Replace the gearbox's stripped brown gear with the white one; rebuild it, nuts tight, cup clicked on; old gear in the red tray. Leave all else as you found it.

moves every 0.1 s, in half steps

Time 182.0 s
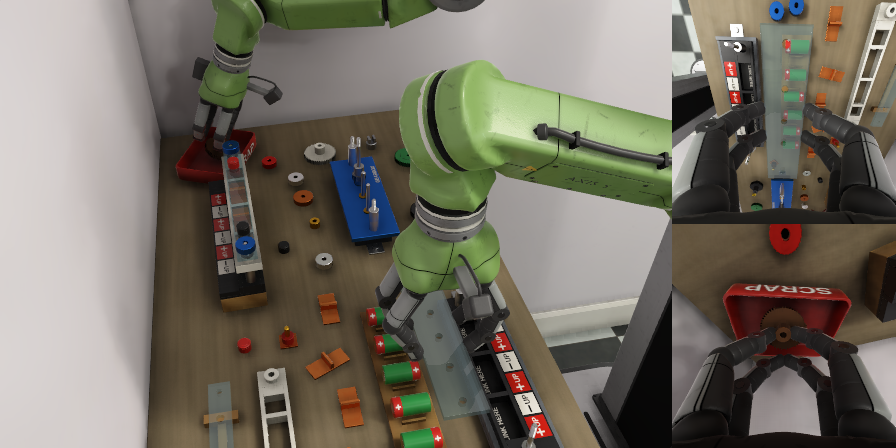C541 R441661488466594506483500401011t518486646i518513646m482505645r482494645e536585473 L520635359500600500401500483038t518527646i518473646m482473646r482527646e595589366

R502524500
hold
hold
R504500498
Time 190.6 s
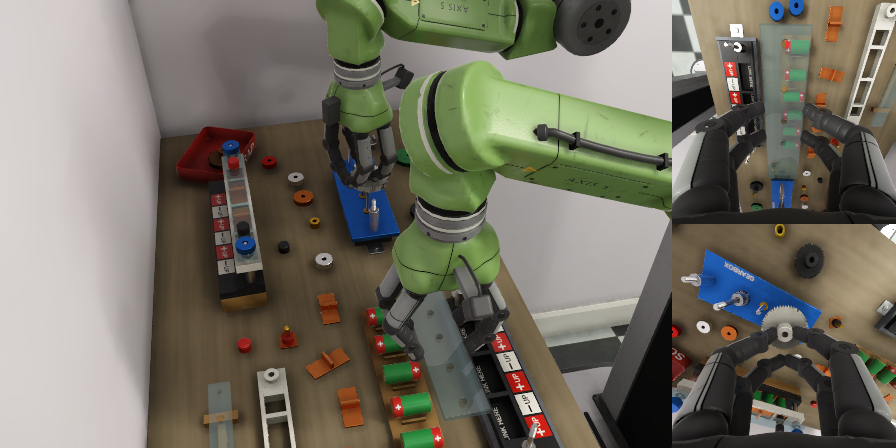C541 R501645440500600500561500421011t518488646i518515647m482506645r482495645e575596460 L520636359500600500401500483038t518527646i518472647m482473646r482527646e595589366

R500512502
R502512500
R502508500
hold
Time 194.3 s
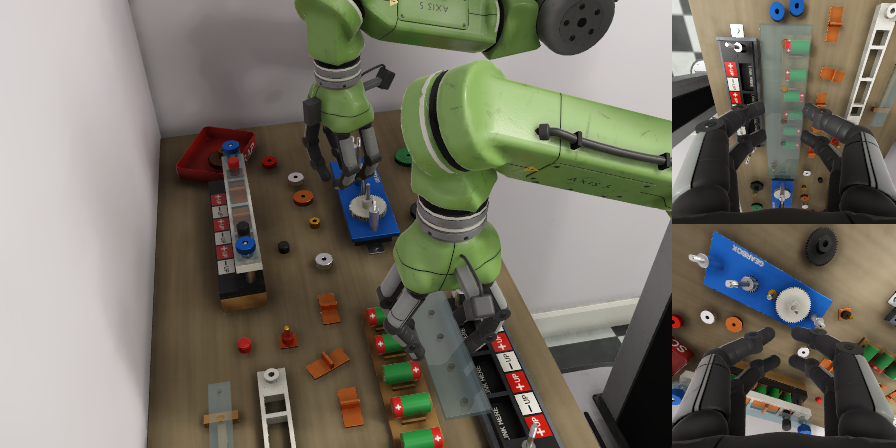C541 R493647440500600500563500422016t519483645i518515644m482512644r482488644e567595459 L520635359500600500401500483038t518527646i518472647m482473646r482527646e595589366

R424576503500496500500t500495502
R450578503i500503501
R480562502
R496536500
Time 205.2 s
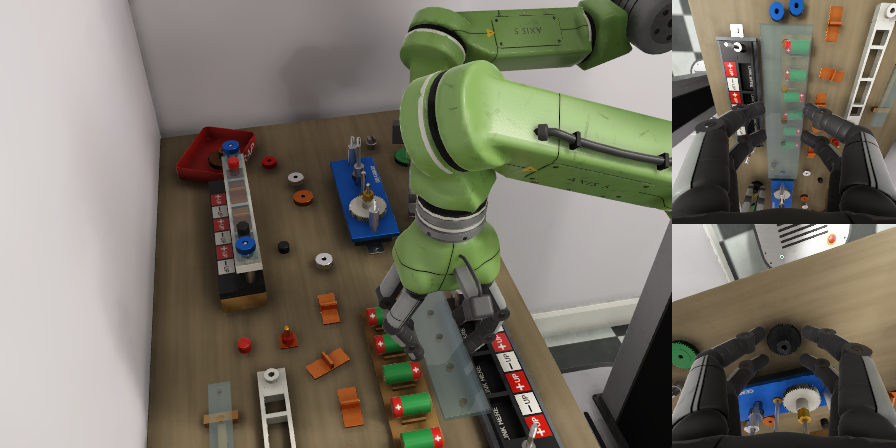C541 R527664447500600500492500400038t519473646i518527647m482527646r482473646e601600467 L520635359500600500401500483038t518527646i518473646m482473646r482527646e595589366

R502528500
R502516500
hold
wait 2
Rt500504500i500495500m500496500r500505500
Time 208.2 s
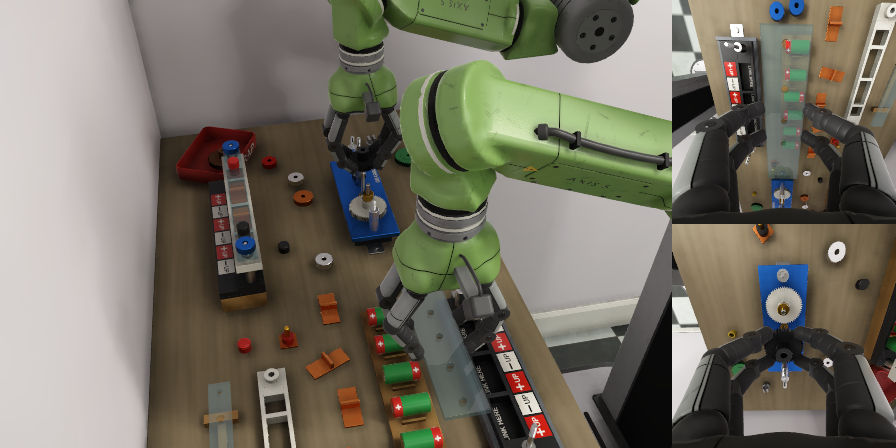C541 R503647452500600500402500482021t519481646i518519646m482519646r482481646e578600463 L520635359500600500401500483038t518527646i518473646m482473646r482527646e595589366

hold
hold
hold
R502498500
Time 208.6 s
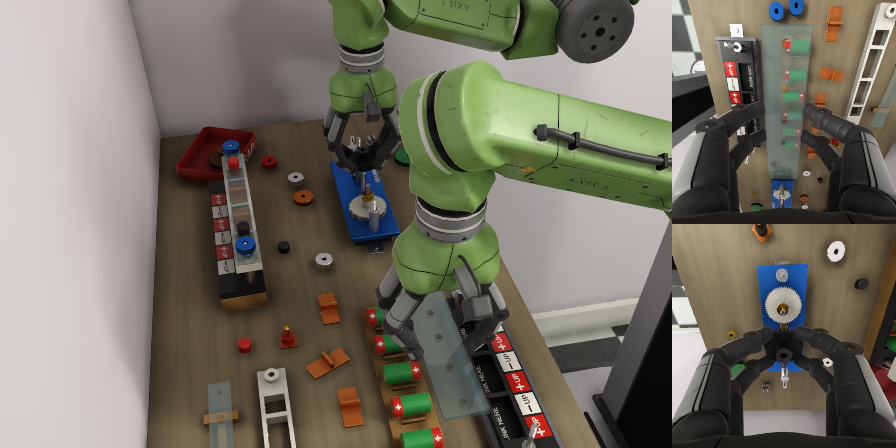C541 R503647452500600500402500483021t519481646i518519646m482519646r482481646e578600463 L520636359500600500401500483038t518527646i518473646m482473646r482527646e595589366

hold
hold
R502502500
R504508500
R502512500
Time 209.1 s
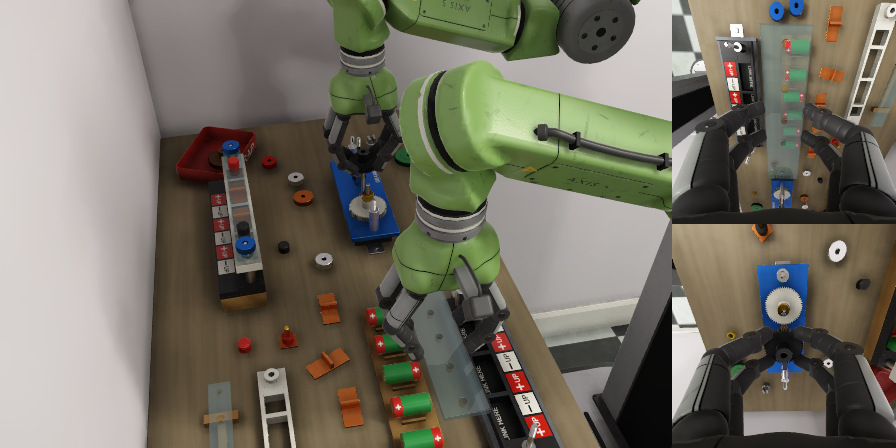C541 R504648452500600500402500482021t519481646i518519646m482519646r482481646e578600463 L520636359500600500401500483038t518527646i518473646m482473646r482527646e595589366

R502512500
hold
R502502500
hold
hold
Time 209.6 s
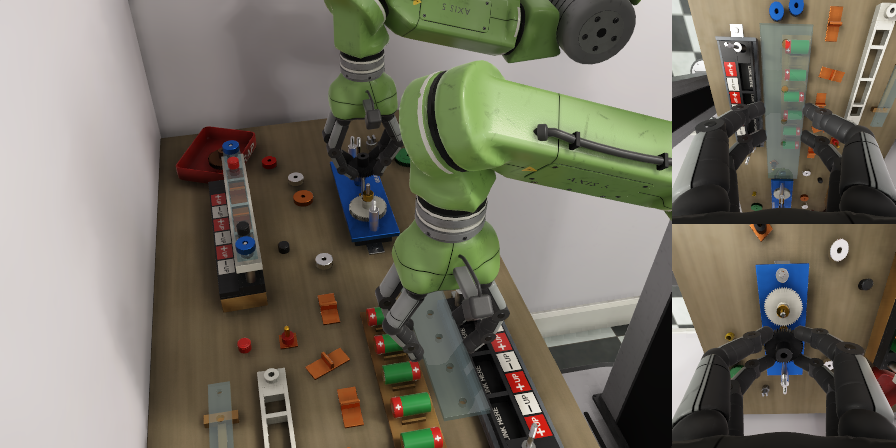C541 R503649452500600500402500483021t519481646i518519646m482519646r482481646e579600463 L520636359500600500401500483038t518527646i518473646m482473646r482527646e595589366

R502508500
R502518500
R502528500
R502530500
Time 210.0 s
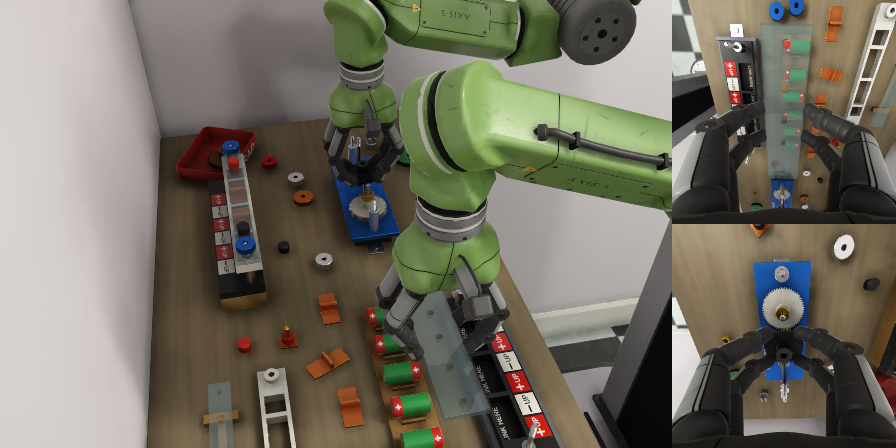C541 R503654452500600500402500483021t519481646i518519646m482519646r482481646e579600463 L520636359500600500401500483038t518527646i518473646m482473646r482527646e595589366

R504532500
R502528500
R502522500
R502512500
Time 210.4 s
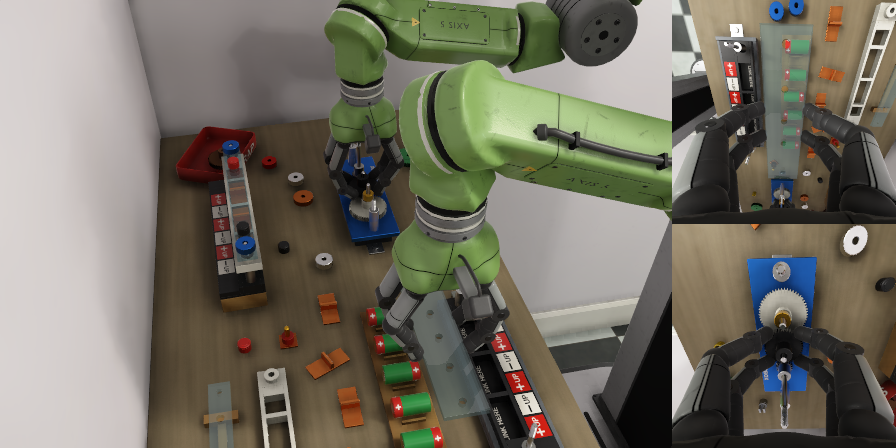C541 R503659452500600500402500483021t519481646i518519646m482519646r482481646e580601463 L520636359500600500401500483038t518527646i518473646m482473646r482527646e595589366

Rt499508497i501486495m501487495r501514495
hold
R502500500
hold
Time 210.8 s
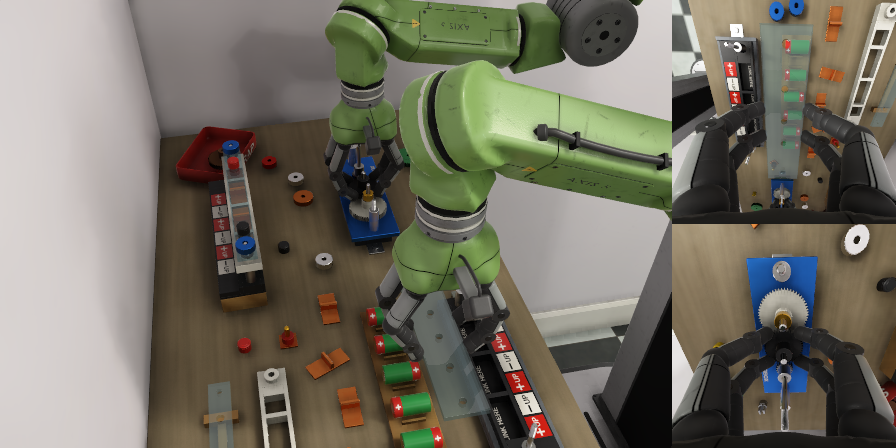C541 R503659452500600500402500482022t519481646i518519646m482519646r482481646e580601463 L520636359500600500401500483038t518527646i518473646m482473646r482527646e595589366

Rt500506498i501489497m501490497r501511497
Rt500502499i500496499m500497499r500504499
Rt500499500i500501500m500501500r500499500
Rt500499500i500501500m500501500r500499500
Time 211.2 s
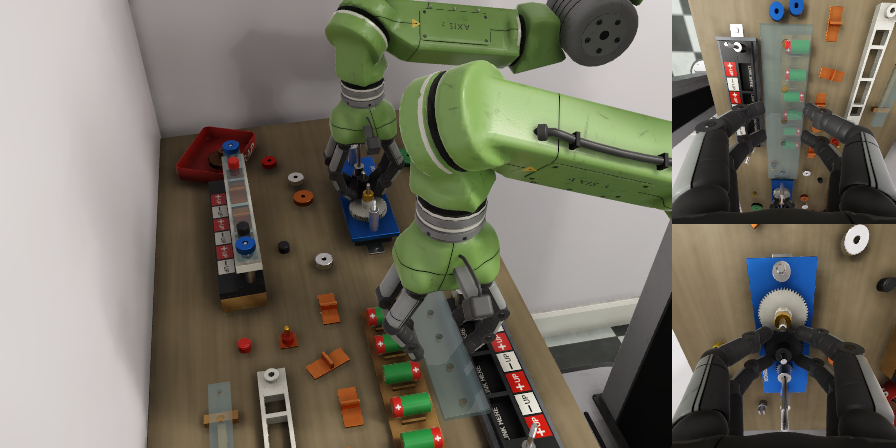C541 R503659452500600500402500482024t519479646i518520646m482520646r482479646e580601463 L520636359500600500401500483038t518527646i518473646m482473646r482527646e595589366

Rt500498500i500502500m500502500r500499500
Rt500498500i500502500m500502500r500498500
Rt500495500i500506500m500505500r500496500
Ri500507500m500506500r500495500
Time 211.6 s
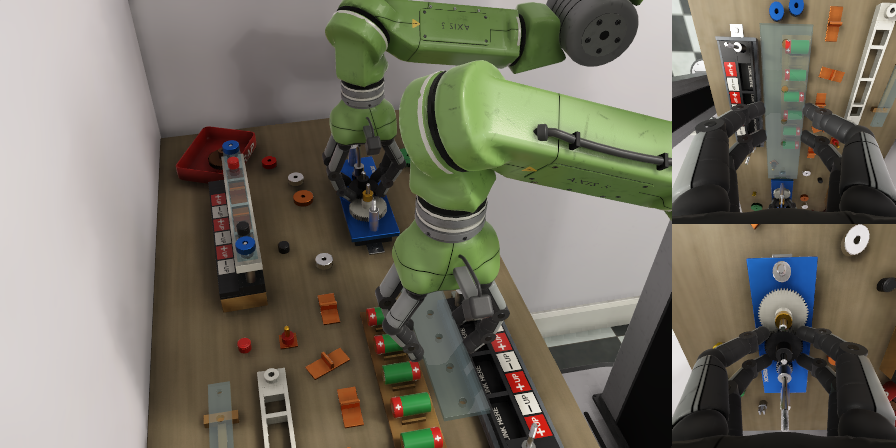C541 R503659452500600500402500482031t519476646i518523646m482524646r482476646e580601463 L520636359500600500401500483038t518527646i518473646m482473646r482527646e595589366

Ri500507500m500504500
Ri500504500
R502496500i500501500 L502498504
R502484500i500499500 L500498518
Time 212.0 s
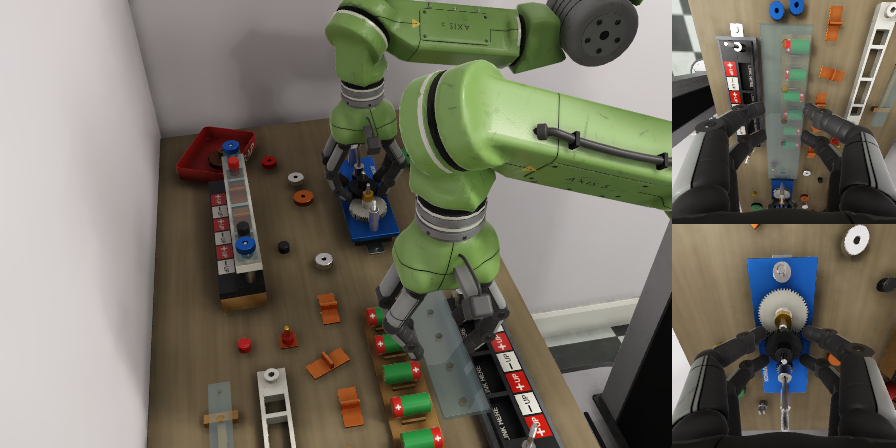C541 R504659452500600500402500483038t519474646i518528646m482526646r482473646e580601463 L520635360500600500401500483038t518527646i518473646m482473646r482527646e595589366

R502470500 L496498539
R502452502 L489498571
R501438506 L484498604
R496430524 L480496627
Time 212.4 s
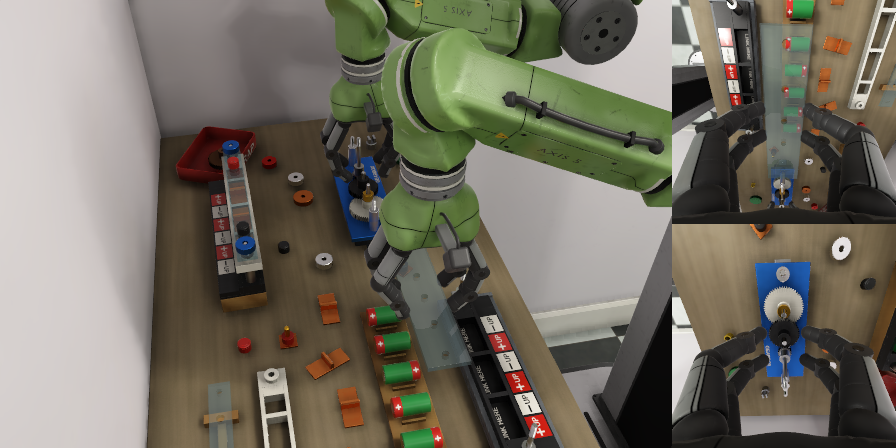C541 R503649453500600500402499482037t519474646i518527646m482526646r482473646e579600463 L517635376500600500401500483038t518527646i518473646m482473646r482527646e592589368

R489428551 L477494635
R480438586 L477494639
R475454617 L478492641
R473472633 L478492641
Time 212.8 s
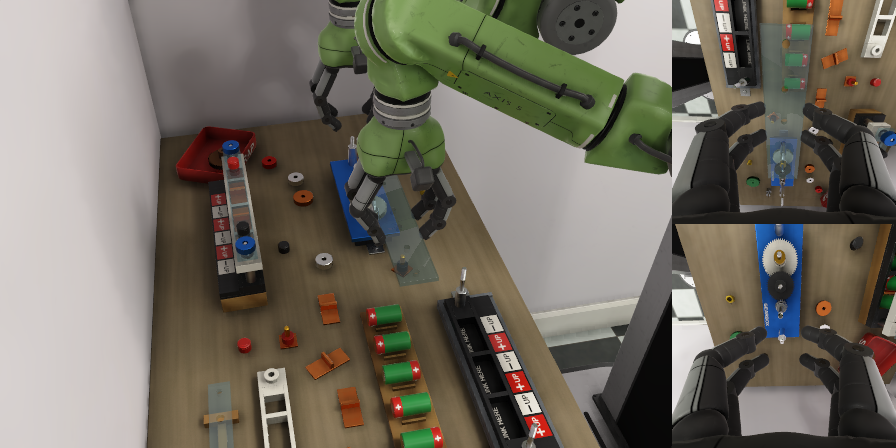C541 R499637471500600499402499483037t519474646i518527646m482526646r482473646e574598465 L512634404500600499401500483038t518527646i518473646m482473646r482527646e583588375

R471484637 L477494639
R471496633 L477494639
R474506621 L479496639
R483514588 L479498637
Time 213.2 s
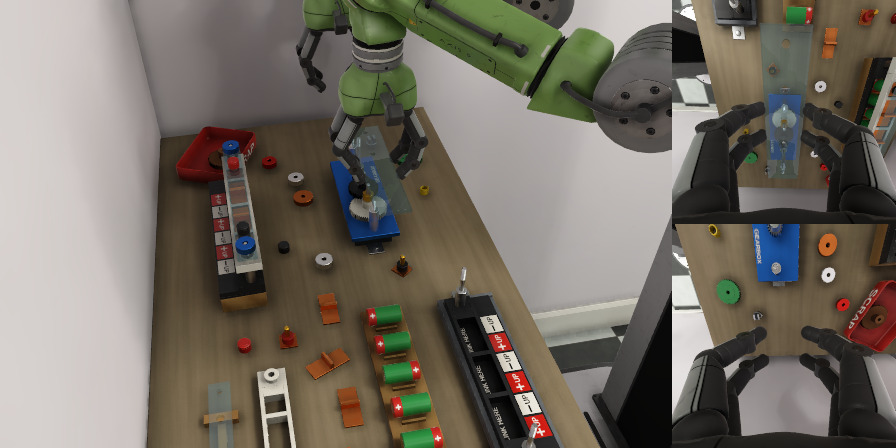C541 R493637497500600499402500483037t519474646i518527646m482526646r482473646e564595472 L507634433501600499401501483038t518527646i518473646m482473646r482527646e572584389

R491516553 L478504629
R498510522 L484510604
L489518573
L496522537
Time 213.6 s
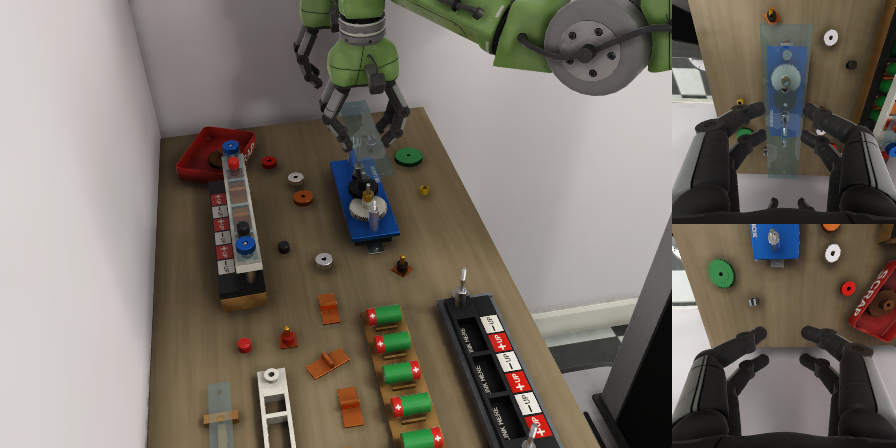C541 R492640502500600499402500483037t519474646i518527646m482526646r482473646e562594475 L504637453501600499401501483038t518527646i518473646m482473646r482527646e563577403

L499520510
L502514498
L502504496
hold
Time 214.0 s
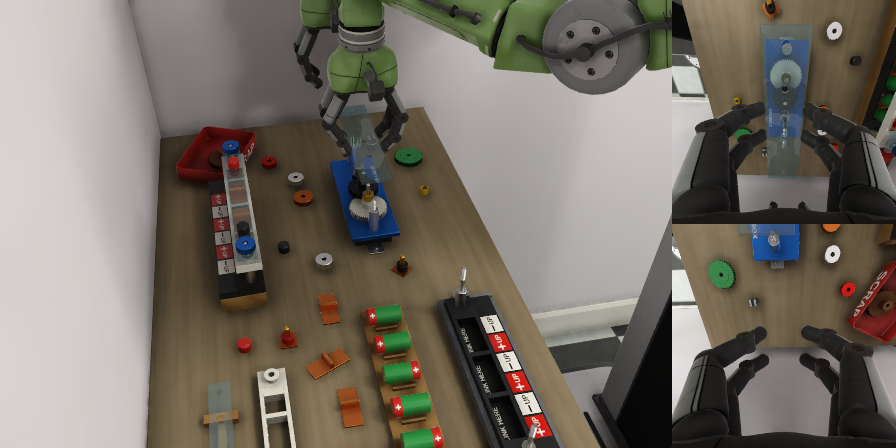C541 R492639502500600500402500482037t519474646i518527646m482526646r482473646e562594475 L504640453500600500401500483038t518527646i518473646m482473646r482527646e563577403

hold
R502498500
hold
hold
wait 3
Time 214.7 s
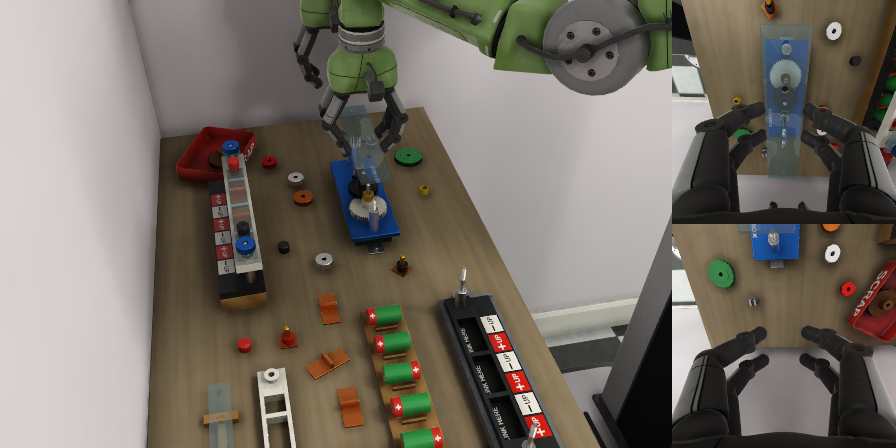C541 R492640502500600500402500483037t519474646i518527646m482526646r482473646e562594475 L503640453500600500401500483038t518527646i518473646m482473646r482527646e563577403

R504498498
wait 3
R502498498t499499500r500501500 L502502498
Rt499503500i500494499m500495499r500506499 L500506498498500500500
Rt500501500i500499500m500499500r500502500 L502510498
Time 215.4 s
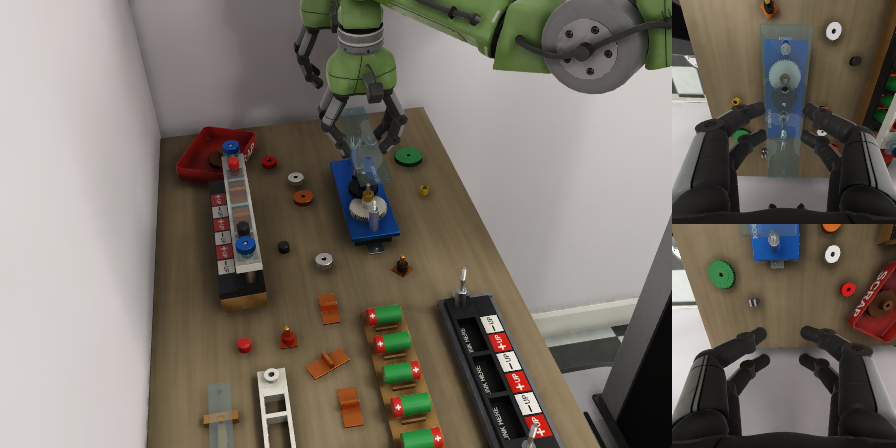C541 R492639502500600500402500483034t518475646i518525646m482525646r482476646e562594475 L503641453500600500401500483038t518527646i518473646m482473646r482527646e563577403

Rt500501500i500498500m500498500r500503500 L502512498
Rt500505499i500493498m500492498r500508498 L504508498
Rt500500501i500499500m500499500r500501500
Rt500504500i500494499m500494499r500506499
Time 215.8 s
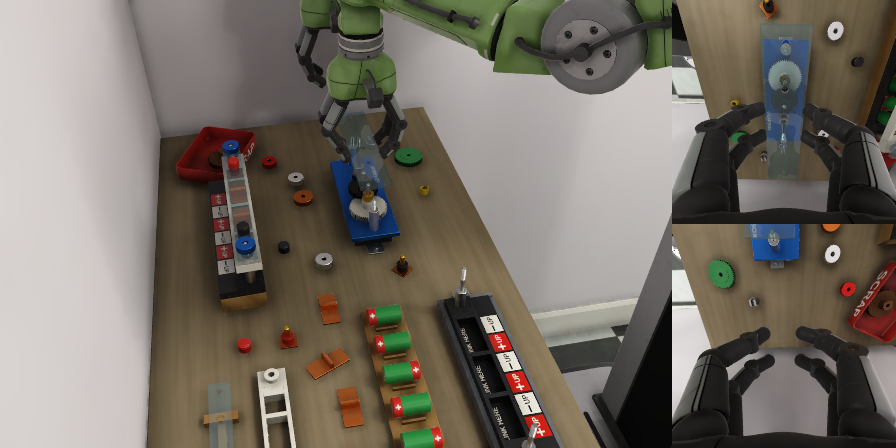C541 R492640502500600500402500483028t518477646i518521645m482521645r482480646e562594475 L503642453500600499401500483038t518527646i518473646m482473646r482527646e563577404

Rt500498501i500503502m500504502r500495502
Rr500496501 L502500498
L502508498
L502518498
L504528498
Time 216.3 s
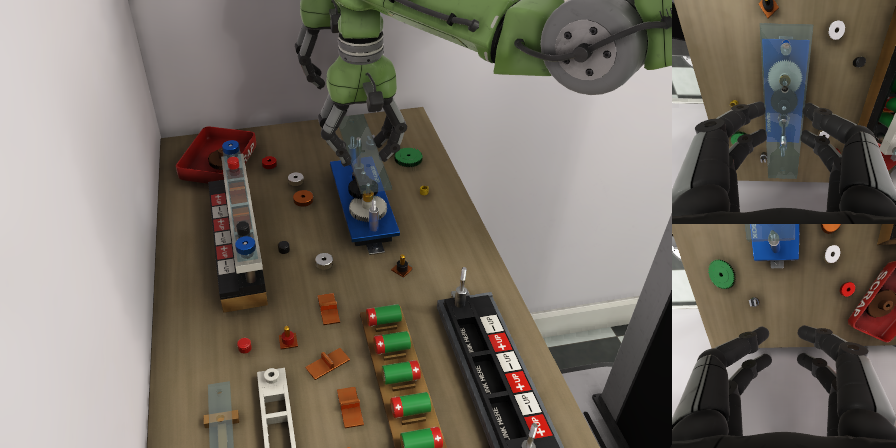C541 R492640502500600500402500483031t518476647i518524647m482524647r482476647e562594475 L503644453500600499401500483038t518527646i518473646m482473646r482527646e562577404

L502532498
L504526498
L502516500
L502510500
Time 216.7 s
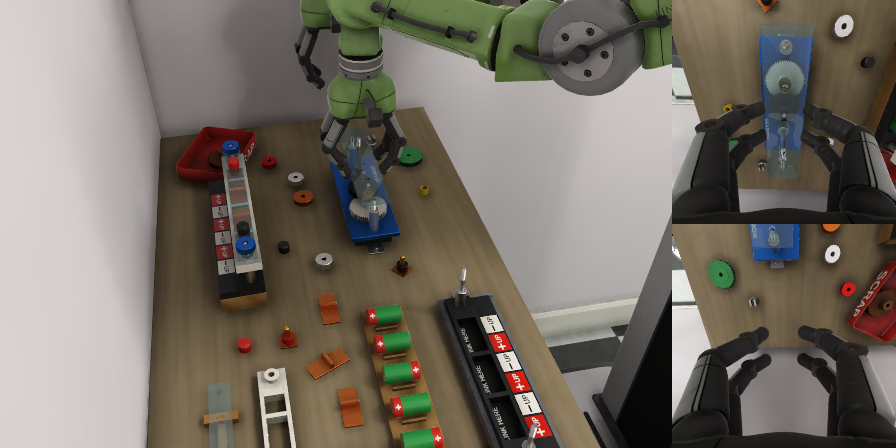C541 R492640502500600500402500483031t518476647i518524647m482524647r482476647e562594475 L503650453500600499401500483038t518527646i518473646m482473646r482527646e562578404

L502506498
hold
L504500498
hold
hold
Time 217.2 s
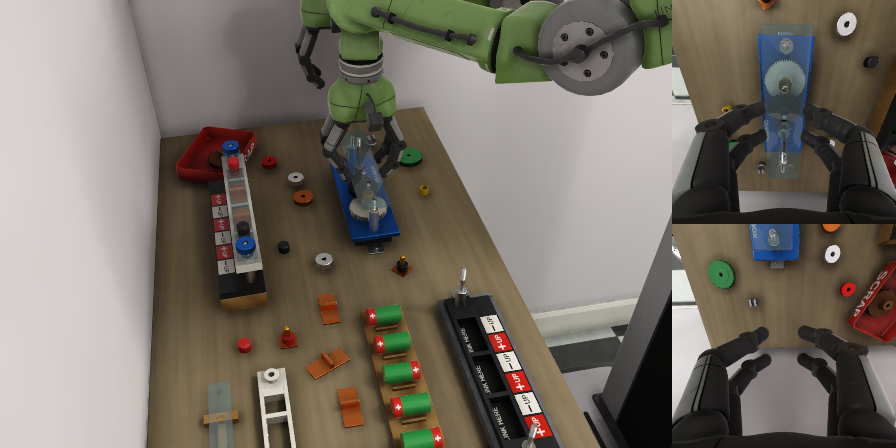C541 R492640502500600500402500483031t518476647i518524647m482524647r482476647e562594475 L503651453500600499401500483038t518527646i518473646m482473646r482527646e562578404

L502504498
L502510498
L502514498
L502512498
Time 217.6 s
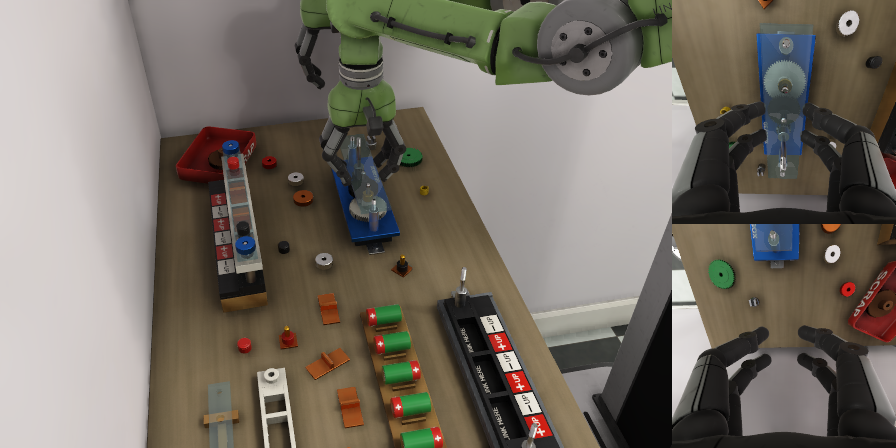C541 R492640502500600500402500483031t518476647i518524647m482524647r482476647e562594475 L503653453500600499401500483038t518527646i518473646m482473646r482527646e562578404

L502506498
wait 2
Lt500490497i500516495m500516495r500485496
Lt500496499i500505499m500505499r500495499
Lt500501500i500499500m500499500r500501500
Lt500501500i500499500m500499500r500501500
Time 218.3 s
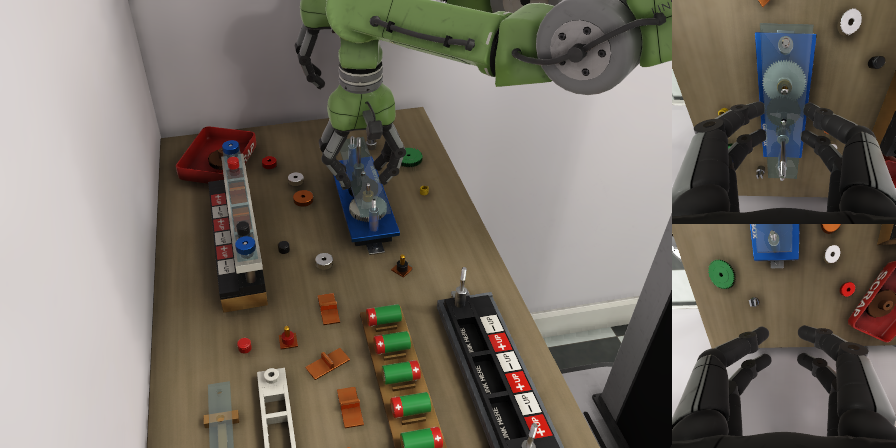C541 R492640502500600500402500483031t518476647i518524647m482524647r482476647e562594475 L503654453500600500401500483042t518529646i518471647m482471647r482529647e562578404

Lt500502500i500498500m500499500r500502500
Lt500502500i500498500m500498500r500502500
Lt500506500i500494500m500494500r500506500
Li500494500m500493500r500506500
Lm500495500
Lt500502500
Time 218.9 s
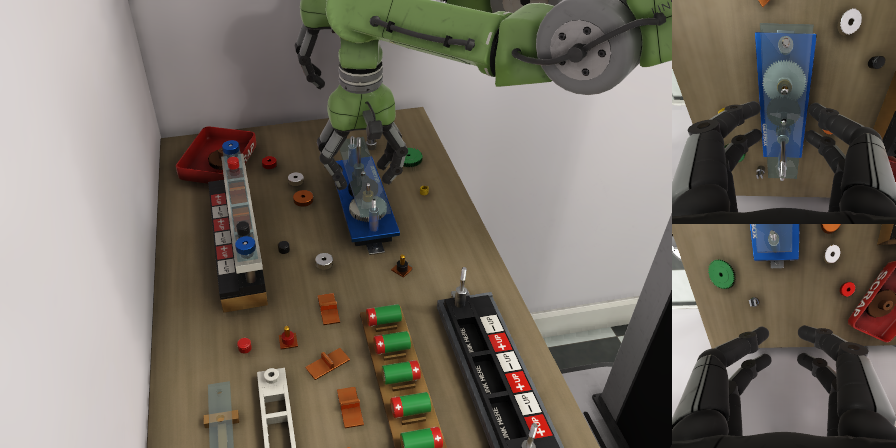C541 R492640502500600500402500483031t518476647i518524647m482524647r482476647e562594475 L503654453500600499401500483054t518535646i518465646m482465647r482535646e562578404

R502498496500498500500 L504496500
R499500488500484500500 L504484500
R495502474500466500500 L503468494
R491508451500438500500 L507452471
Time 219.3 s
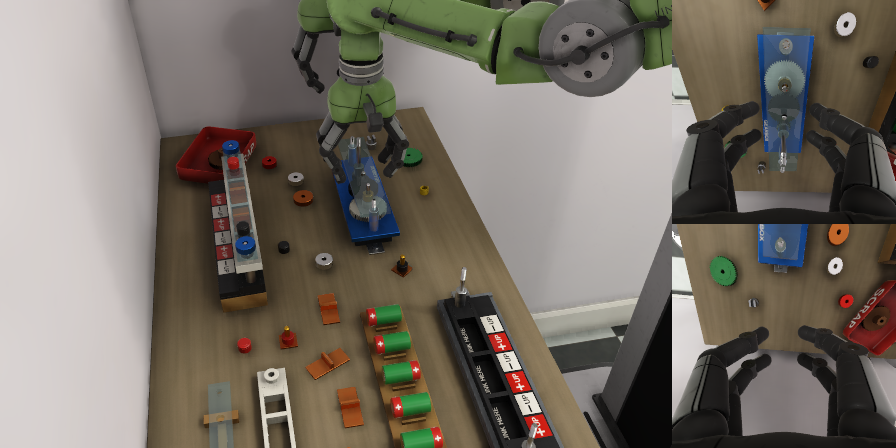C541 R491640499500600500406500467031t518476647i518524647m482524647r482476647e562594474 L503650453500600500401500483055t518536646i518464646m482464647r482536646e562578404

R487512429500414502500 L512448441
R487512405500400502500 L519452404
R485512389500396502500 L522458377
R488512381500394500500 L527466363
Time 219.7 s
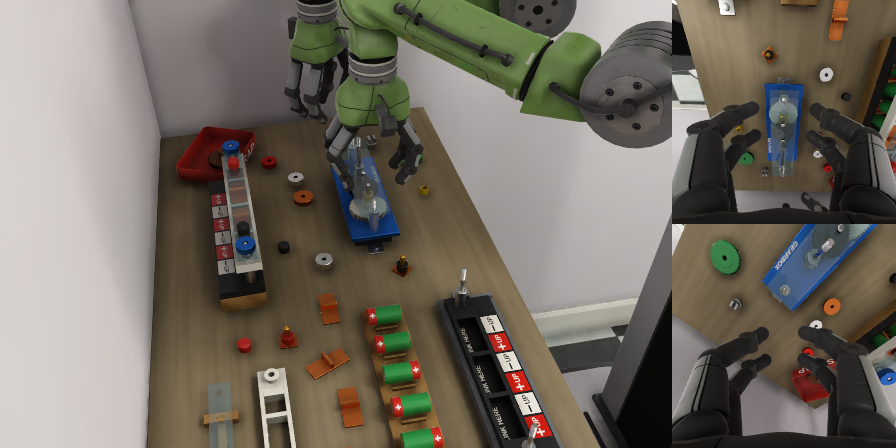C541 R488643479500600500450500413032t518476647i518524647m482524647r482476647e563595469 L507641433499600500401499483055t518536646i518464646m482464647r482536646e570585392

R490514378500394500500 L527472361
R492512378500394500500 L527478361
R496514380498394500500 L525480363
R498514380498396500500 L525484361
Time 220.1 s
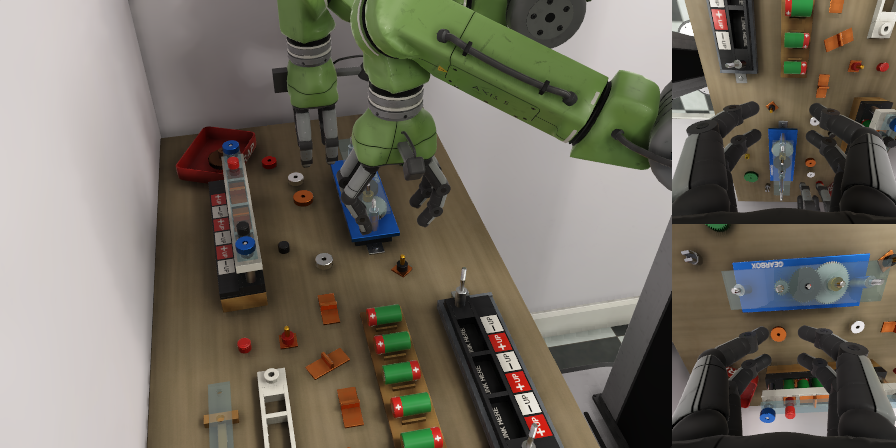C541 R486646454501600501523500403032t518476647i518524647m482524647r482476647e562594462 L512636405499600500401500483055t518536646i518464646m482464647r482536646e581589378

R502514381498396502500 L526486359
R505516383498394502500 L526490359
R507522387498394500500 L527492361
R510530393498396500500 L525498365
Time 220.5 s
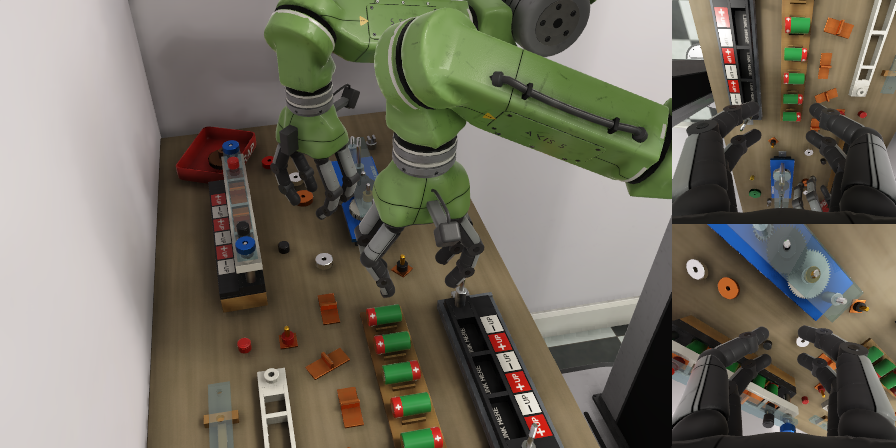C541 R487651430500600501583500445032t518476647i518524647m482524647r482476647e560593455 L517634377500600500401500483055t518536646i518464646m482464647r482536646e590590369

R511540404498404500500 L522502377
R509546431498424500500 L517506408
R506548459498450500500 L512508443
R502540484498474502500 L507508473498500500500
